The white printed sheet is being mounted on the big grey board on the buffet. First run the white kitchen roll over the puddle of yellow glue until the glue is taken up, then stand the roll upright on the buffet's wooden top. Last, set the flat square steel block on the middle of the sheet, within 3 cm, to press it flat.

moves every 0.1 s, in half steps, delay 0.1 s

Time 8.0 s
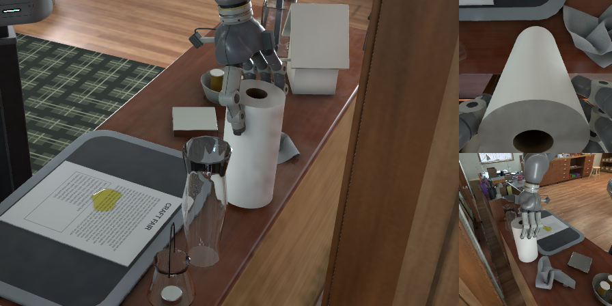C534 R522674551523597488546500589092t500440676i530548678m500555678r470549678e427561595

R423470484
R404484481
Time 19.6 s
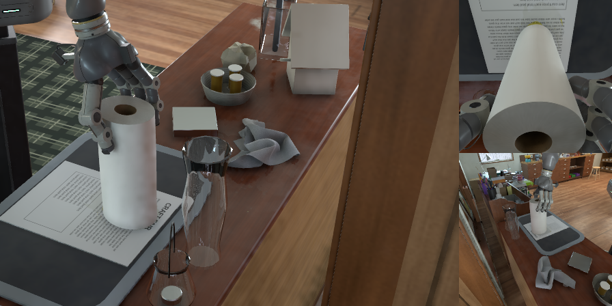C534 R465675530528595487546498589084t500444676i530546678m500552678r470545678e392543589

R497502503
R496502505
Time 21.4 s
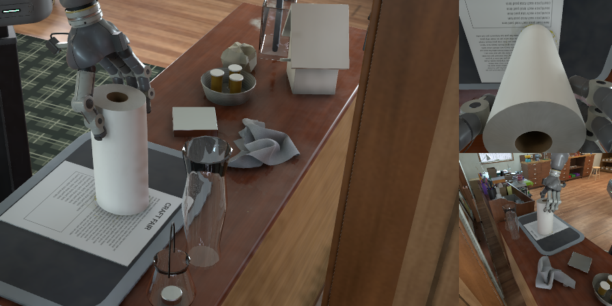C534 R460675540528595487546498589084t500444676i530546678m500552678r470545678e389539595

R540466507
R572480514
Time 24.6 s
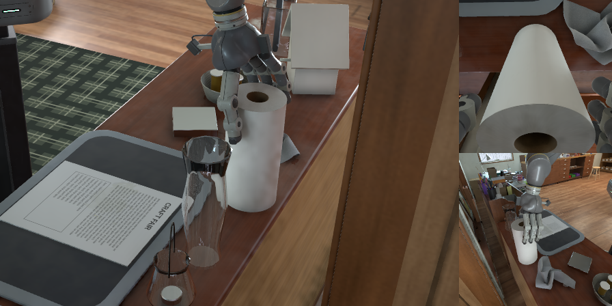C534 R522678551528595488546498589130t500422676i530575678m500575678r470577678e426561595

Rt500500499
Rr500499500
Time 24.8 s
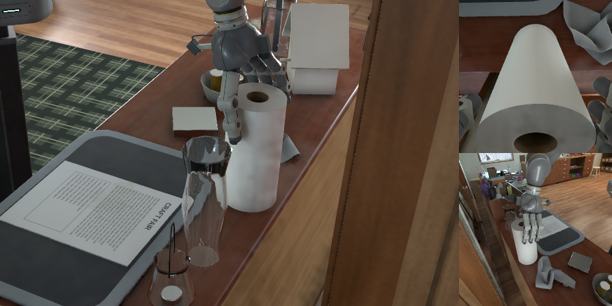C534 R522678551528595488546498589130t500422676i530576678m500575678r470576678e426560595

hold
hold
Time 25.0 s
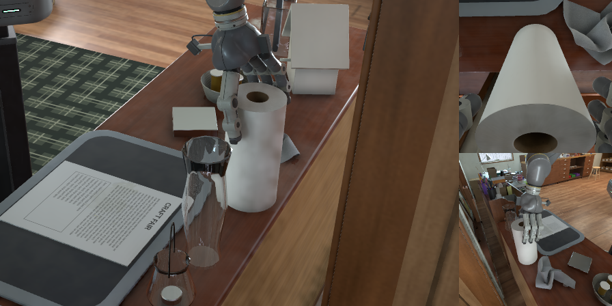C534 R522678551528595488546498589130t500422676i530576678m500575678r470576678e426560595

R496476500
R492448504
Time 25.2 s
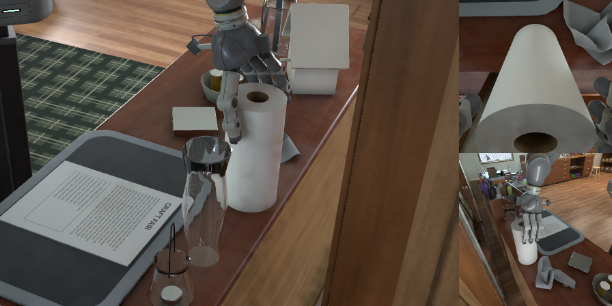C534 R522678551528595488546498589130t500422676i530576678m500575678r470575678e426560595

R486422510
R480412518500502500500
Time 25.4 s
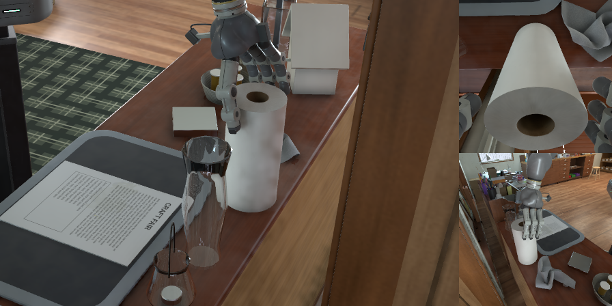C534 R521670552528595487546498589130t500422675i530576678m500575678r470575678e424558596

R472428545503510503500
R466454575507520505500
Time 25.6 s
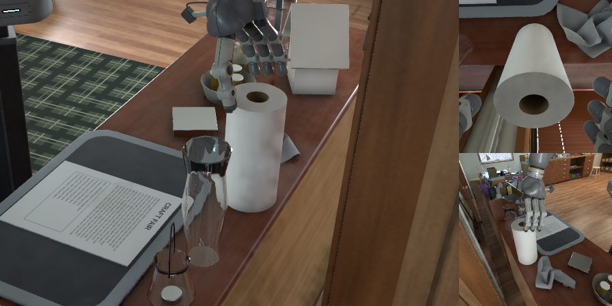C534 R519661554528595487547498588130t500422675i530576678m500575678r470575678e420553599

R462478590506528507500e479464563
R460496596508530507500e485472563
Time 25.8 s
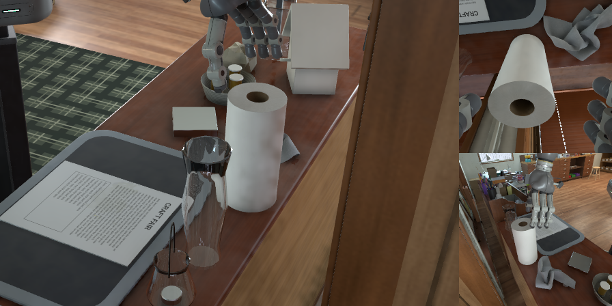C534 R515657564525596487555496583130t500422675i530576678m500576678r470575678e416548605

R460510596510532508500
R461520592509534510500
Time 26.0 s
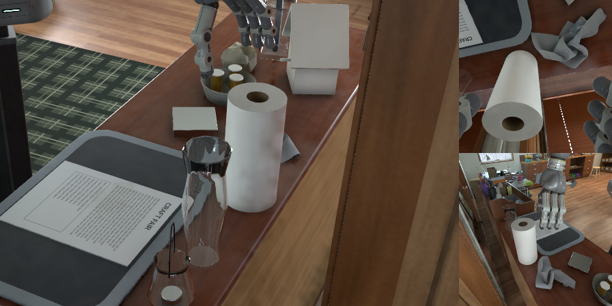C534 R510657574522597488565495576130t500422675i530576678m500576678r470575678e414544612

R465530587509534510500
R467542584510534508500
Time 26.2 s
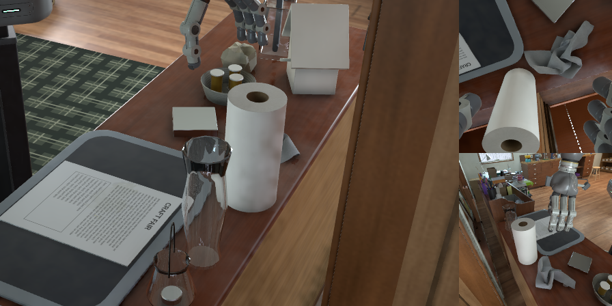C534 R505661587516598489576495564130t500422675i530576678m500576678r470575678e413542619

R467554575510534508500
R470562570510532508500
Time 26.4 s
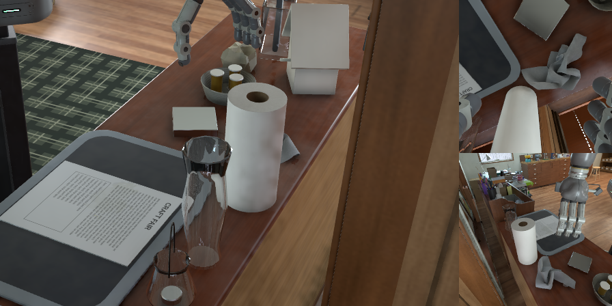C534 R502665593513599490583495556130t500422675i530576678m500576678r470575678e413542620

R473572567508532507500
R474578563508534507500
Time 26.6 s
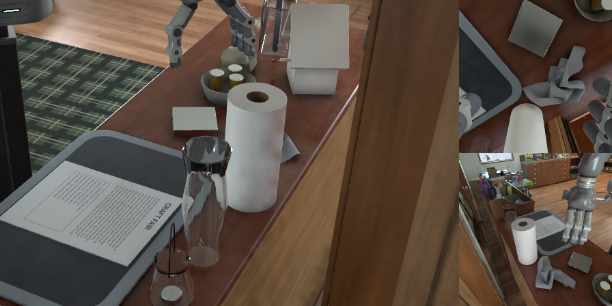C534 R499672601509599492589495545130t500422675i530576678m500576678r470575678e415543623

R477582555510534508500
R479584550511532506500
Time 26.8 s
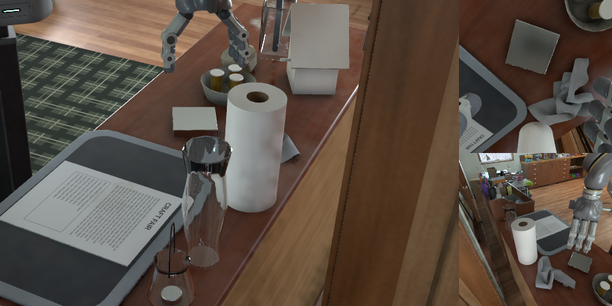C534 R497681608505600494595497532130t500422675i530576678m500576678r470575678e419546625

R481584544509528505500
R483580541507524505500e543536516
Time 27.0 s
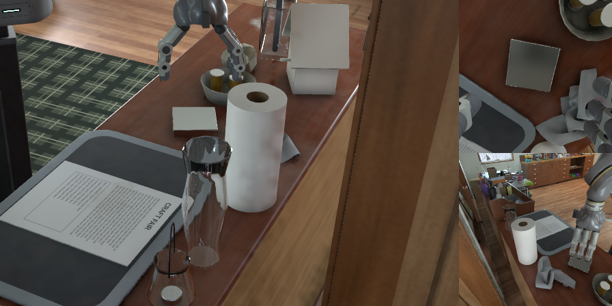C534 R494691613502600497598498520130t500422675i530576678m500576678r470575678e424549627

R486568531506516502500
R490554522502510501500
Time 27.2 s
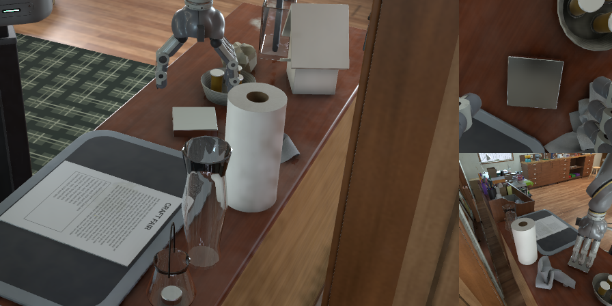C534 R493699618500600499599500512130t500422675i530576678m500576678r470575678e429554628

R495530509
hold
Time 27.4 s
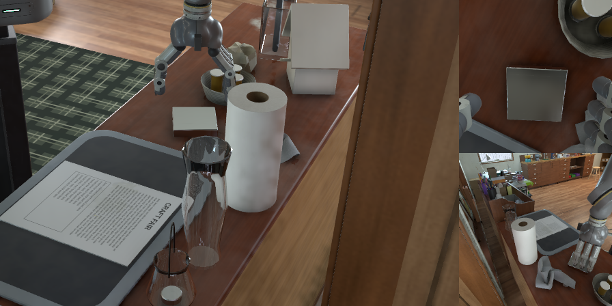C534 R492705619499600499600501509130t500422675i530576678m500576678r470575678e432557629

hold
hold
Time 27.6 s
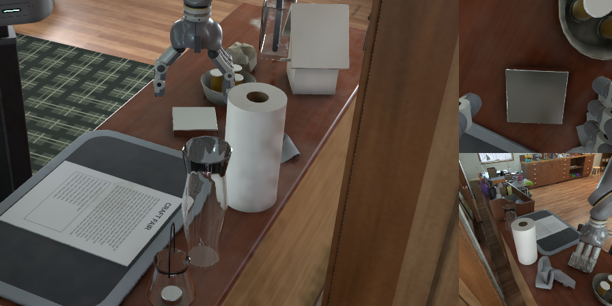C534 R492705620500600499600500509130t500422675i530576678m500576678r470575678e433557630

R503520486t500504501i500496500m500497500r500497500
R505544474t500505501i500495500m500496500r500496500
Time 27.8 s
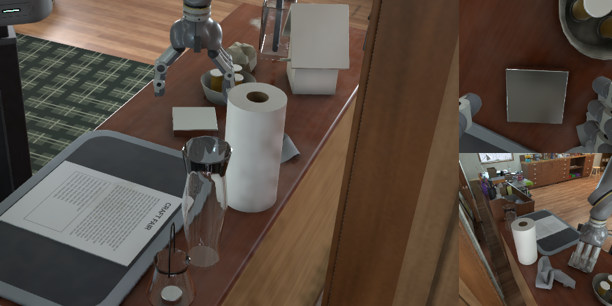C534 R492705619500600499600500509130t500422675i530576678m500576678r470575678e433557630

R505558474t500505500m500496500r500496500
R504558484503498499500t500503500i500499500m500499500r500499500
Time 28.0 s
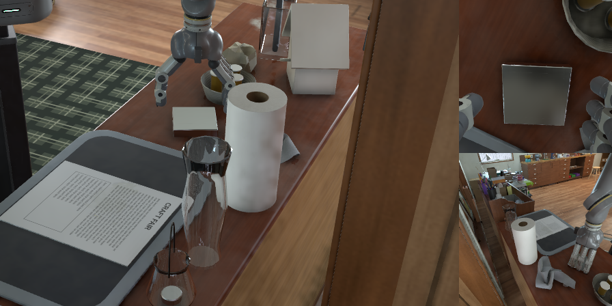C534 R493711616500600499600501509125t500425676i530572678m500573678r470573678e436560628

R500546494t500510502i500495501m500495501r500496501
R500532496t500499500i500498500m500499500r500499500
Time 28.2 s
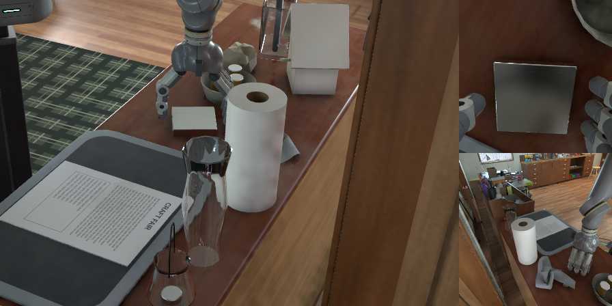C534 R493719615499600500600500510122t500426676i530571678m500572678r470572678e441566624

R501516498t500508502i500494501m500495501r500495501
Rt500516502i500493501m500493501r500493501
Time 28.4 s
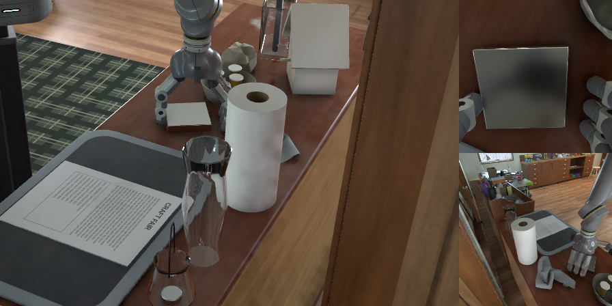C534 R492721614499600500600501510122t500425676i530569678m500570679r470570679e441567624

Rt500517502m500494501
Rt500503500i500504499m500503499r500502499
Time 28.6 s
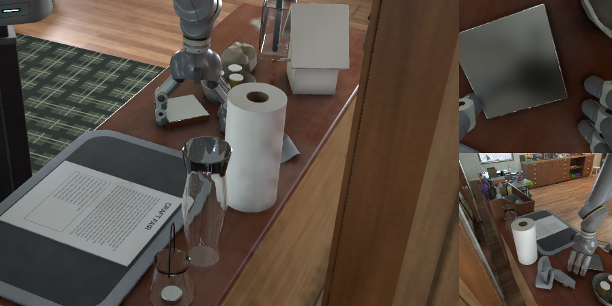C534 R492721614500600500600500510115t500429677i530565679m500566679r470567679e441567624

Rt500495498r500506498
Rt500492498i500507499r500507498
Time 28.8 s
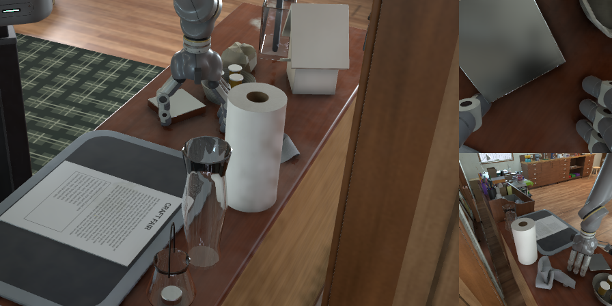C534 R493721614500600500599500510111t500432677i530565679m500567679r470567679e441567624

R500492500t500493498i500506499m500505499r500506499
R500468500t500495500r500503500
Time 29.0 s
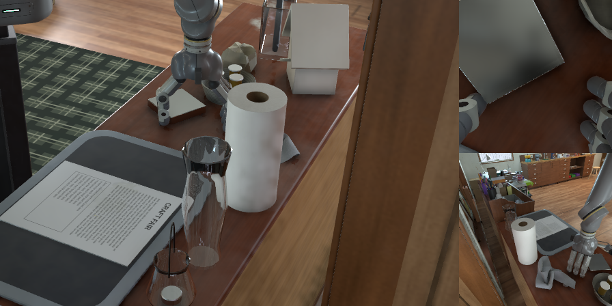C534 R493721614500600500599500510119t500428676i530570678m500570678r470571678e441568624

R498450499500506500500t500497500i500503500
R497450501500520500500
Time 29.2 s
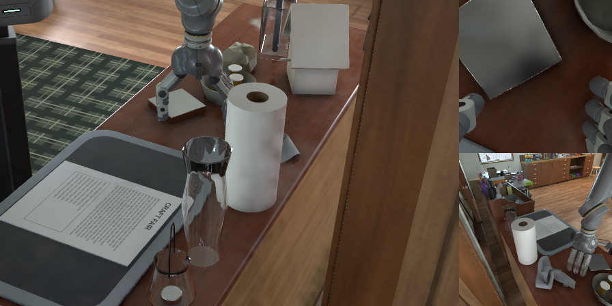C534 R493716614500600500600500509125t500425676i530572678m500573678r470574678e440566624

R496460505499532502500
R493468512499536502500
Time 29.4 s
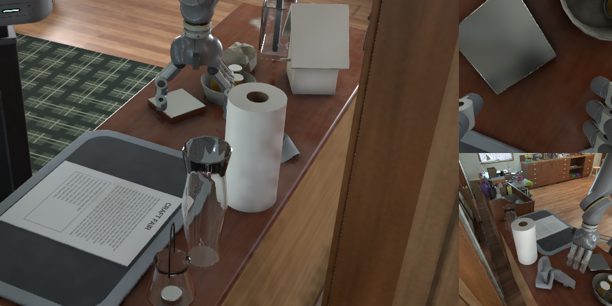C534 R493711615500600500600500500126t500424676i530573678m500573678r470574678e437562625

R491476518500536500500
R487484523500534500500
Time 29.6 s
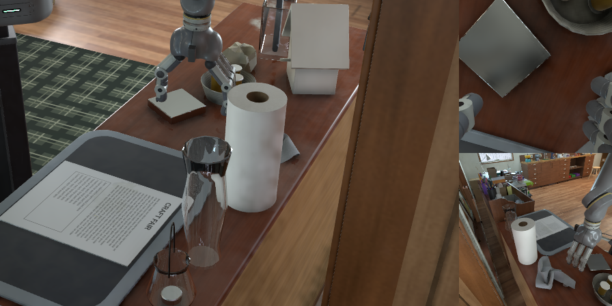C534 R492708616500600500599500485126t500424676i530573678m500573678r470574678e435559628

R486490525500534500500
R486494527500536500500
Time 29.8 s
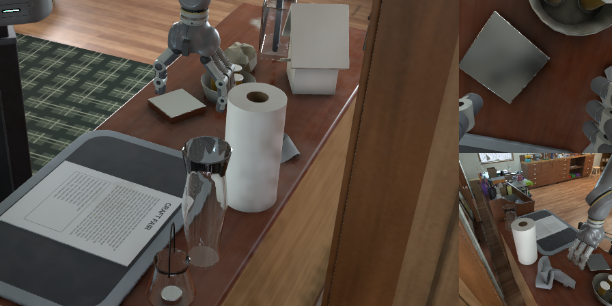C534 R491706619500600500596500472126t500424676i530573678m500573678r470574678e434558631

R486498525499536502500
R488500527500536500500e494498538
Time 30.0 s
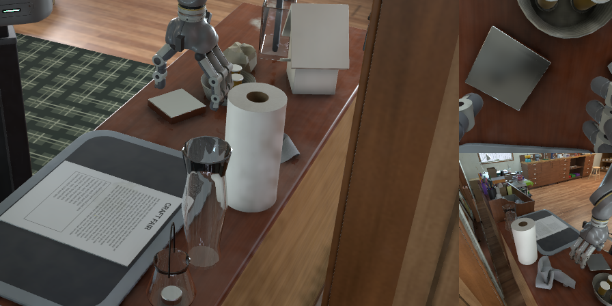C534 R489706622500600500591500459126t500424676i530573678m500573678r470574678e432557634

R485502529500536500500
R484500530500534500500
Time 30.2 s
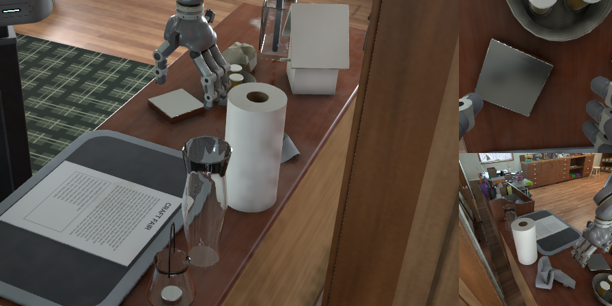C534 R488706625500600500584500446126t500424676i530573678m500573678r470574678e432557638

R485500529500534500500
R484500530500534500500
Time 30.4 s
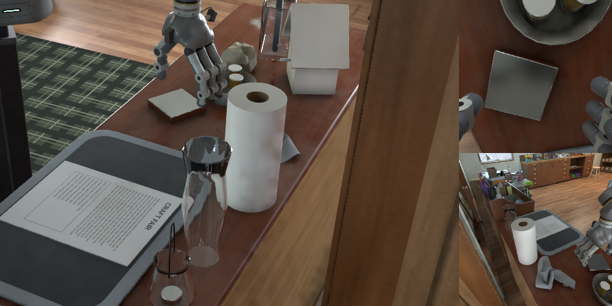C534 R486706629500600500574500433126t500424676i530573678m500573678r470574678e431556644

R485500529500530500500
R491500518500516500500
